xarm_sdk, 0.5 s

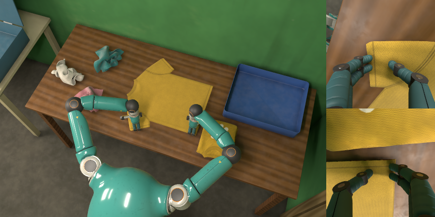R 553 -172 18, 0 0 -100, -100 0 0, 33, tips 0 -25 146, 12 25 147, -12 25 147. L 468 159 18, 0 1 -100, 88 47 0, 33, tips 0 25 146, 12 -25 147, -12 -25 147. Base. Camera -207 -318 1775, 42 18 -89, 34 -94 -3
right.set_servo_cartesian([553.2, -171.5, 18.0, -179.7, 0.2, -89.9])
right.set_gripper_position(225)
right.move_thumb(0.0, -25.2, 145.5)
right.move_index(11.5, 25.3, 146.6)
right.move_middle(-11.5, 25.4, 146.7)
left.set_servo_cartesian([468.4, 158.8, 18.4, 180.0, -0.3, 117.8])
left.set_gripper_position(224)
left.move_thumb(0.0, 25.1, 145.9)
left.move_index(11.5, -25.1, 146.7)
left.move_middle(-11.5, -25.2, 146.6)
base.move(0.0, 0.0, 0.0)

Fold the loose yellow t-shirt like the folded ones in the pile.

right.set_servo_cartesian([560.3, -172.0, 15.3, -179.8, 0.1, -89.8])
right.set_gripper_position(0)
right.move_thumb(0.0, 3.0, 135.9)
right.move_index(11.5, 1.2, 140.0)
right.move_middle(-11.5, 1.1, 140.1)
left.set_servo_cartesian([474.6, 162.4, 14.9, 179.9, -0.4, 117.9])
left.set_gripper_position(0)
left.move_thumb(0.0, -2.9, 135.0)
left.move_index(11.5, -1.0, 139.3)
left.move_middle(-11.5, -1.2, 139.2)
base.move(0.1, 0.2, 0.0)
